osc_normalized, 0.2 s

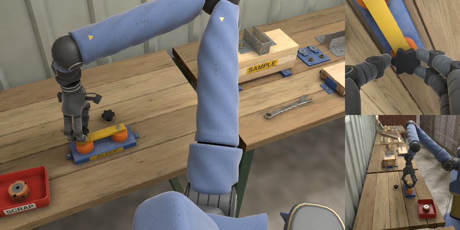R 526 -489 109, -1 1 -100, -6 100 1, 35, tips 0 -29 177, 15 28 178, -15 29 178. Base. Camera 63 290 1035, 14 -69 -71, -98 -20 0

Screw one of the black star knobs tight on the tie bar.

[-0.002, 0.000, -0.020, 0.000, 0.000, 0.000, 0.55, 0.000, -0.098, 0.029, 0.000, 0.068, 0.016, 0.000, 0.088, 0.024, 0.000, 0.000, 0.000]
